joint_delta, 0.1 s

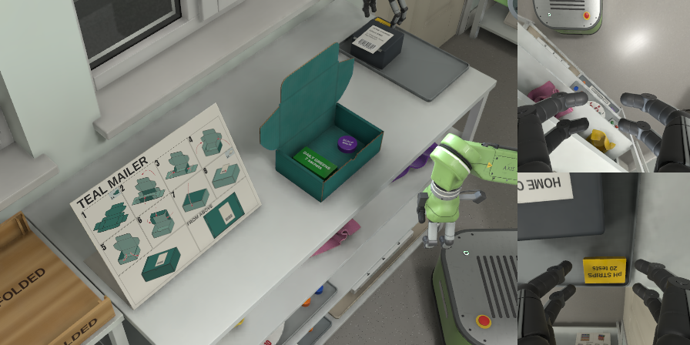R joints 52 38 36 11 32 -102 23, 430 -653 52, -1 1 -100, 73 -69 -1, 82, tips 19 -49 147, 18 49 147, -18 49 147, -18 -49 147. L joints 8 -30 88 53 58 -145 -40, 454 251 139, 0 0 -100, 0 100 0, 37, tips 18 27 131, 18 -26 131, -18 -26 131, -18 27 131. Torso joints 700. Base. Camera 844 1121 1370, 0 -65 -76, -100 1 0

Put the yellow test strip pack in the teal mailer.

R499516449508481544481501t500500500i500500500m500500500r500500500 L501499501501500500500501i500499500m500500500r500500500 B500500500
